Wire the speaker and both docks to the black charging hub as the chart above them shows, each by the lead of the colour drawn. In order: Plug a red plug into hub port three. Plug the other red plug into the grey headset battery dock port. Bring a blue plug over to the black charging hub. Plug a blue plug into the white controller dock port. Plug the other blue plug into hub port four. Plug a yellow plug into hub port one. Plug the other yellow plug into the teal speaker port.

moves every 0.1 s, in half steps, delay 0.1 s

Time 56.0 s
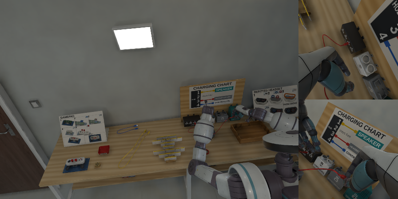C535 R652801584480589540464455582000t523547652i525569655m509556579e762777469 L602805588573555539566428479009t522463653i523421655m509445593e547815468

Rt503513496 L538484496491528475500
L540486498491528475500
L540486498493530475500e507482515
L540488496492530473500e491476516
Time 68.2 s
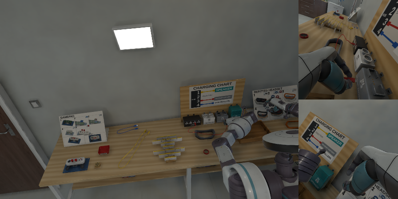C535 R711778573480581555465442573008t521538653i524578655m509554592e795754430 L638828599486566574595489529000t518456653i528431655m509444579e593788489

L497504505e497488505
L498504500500500500500i504521492e497494503
L500502500
hold
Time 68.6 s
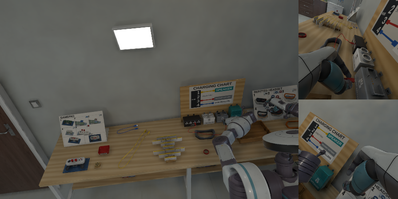C535 R710778573480581555465442573008t521538653i524578655m509554592e795754430 L637829601486566574595489529000t518457653i525430655m509444579e593786490

hold
hold
hold
hold
L498500500
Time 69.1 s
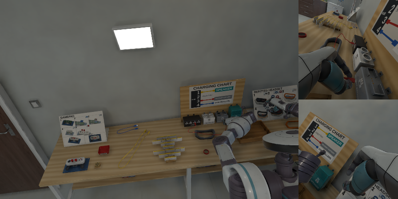C535 R711778573480581555465442573008t521538653i524578655m509554592e795754430 L637829601486566574595489529000t518456653i528431655m509444579e593786490

hold
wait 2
L500500502
L501502504501496496500
L504504507501492494500
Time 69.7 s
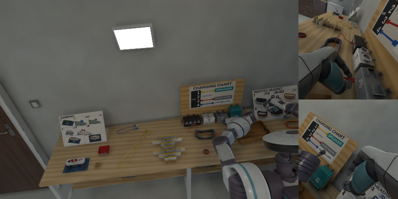C535 R711778573480581555465442573008t521538653i524578655m509554592e795754430 L637830601486566574595489529000t518456653i528431655m509444579e593786490

L504504509500492492500
L504504509500494492500e525504495
L502504508499494494500e527508492
L504506507499492494500e529504492
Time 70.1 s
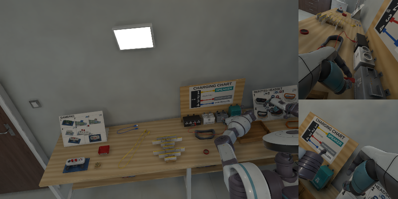C535 R711778573480581555465442573008t521538653i524578655m509554592e795754430 L638830603485566573593483534000t518456653i528431655m509444579e598785489

L502504508501492494500e527502494
L503504505501494496500e521502493
L499504504
L497504503
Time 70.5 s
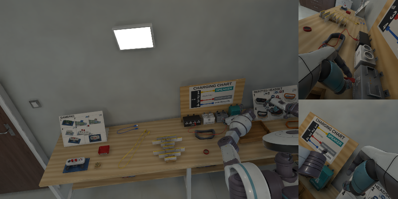C535 R711778573480581555465442573008t521538653i524578655m509554592e795754430 L638831604485568572590480538000t518456653i528431655m509444579e604786488

L498502502
L498504502
L498504502
L498504502
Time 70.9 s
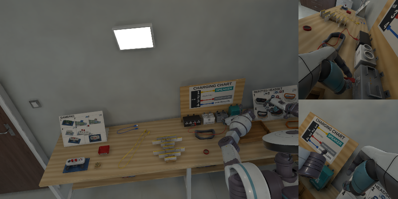C535 R710778573480581555465442573008t521538653i524578655m509554592e795754430 L638832605484567572590480539000t518456653i528431655m509444579e604786488

L498504500
L497504503
L497504503
L498504502
